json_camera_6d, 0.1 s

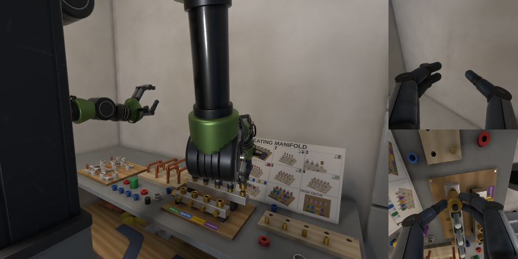R 199 202 810, -5 99 12, -61 6 -79, 20, tips 0 -18 144, 12 18 146, -12 19 146. L -168 -137 824, 51 -58 64, 26 81 52, 44, tips 0 31 145, 12 -30 147, -12 -30 147. Base. Camera 481, 0 -99 -17
{"right": {"position": [0.199, 0.202, 0.810], "rotation": [0.791, 0.108, -0.602, -0.610, 0.065, -0.790], "gripper": 0.020, "thumb": [0.000, -0.018, 0.144], "index": [0.012, 0.018, 0.146], "middle": [-0.012, 0.019, 0.146]}, "left": {"position": [-0.168, -0.137, 0.824], "rotation": [0.820, 0.099, -0.564, 0.263, 0.810, 0.524], "gripper": 0.044, "thumb": [0.000, 0.031, 0.145], "index": [0.012, -0.030, 0.147], "middle": [-0.012, -0.030, 0.147]}, "base": [0.000, 0.000, 0.000]}

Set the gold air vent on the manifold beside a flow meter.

{"right": {"position": [0.199, 0.212, 0.812], "rotation": [0.791, 0.109, -0.602, -0.610, 0.068, -0.789], "gripper": 0.005, "thumb": [0.000, 0.005, 0.134], "index": [0.012, 0.000, 0.139], "middle": [-0.012, -0.004, 0.136]}, "left": {"position": [-0.168, -0.138, 0.824], "rotation": [0.820, 0.099, -0.564, 0.263, 0.810, 0.524], "gripper": 0.044, "thumb": [0.000, 0.032, 0.145], "index": [0.012, -0.030, 0.147], "middle": [-0.012, -0.030, 0.147]}, "base": [0.000, 0.000, 0.000]}
